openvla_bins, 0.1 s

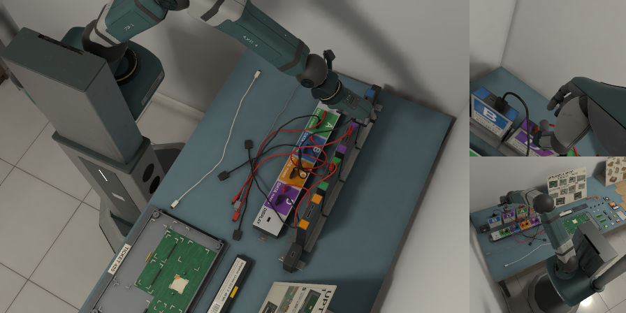R 311 -100 1393, 15 31 94, 88 40 -27, 12, tips 18 28 106, 18 66 108, 6 43 74. Base. Camera 1431, -7 -44 -89

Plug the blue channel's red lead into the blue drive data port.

128 134 136 128 128 128 32 128 128 128 128 128 128 128 128 128 128 128 128
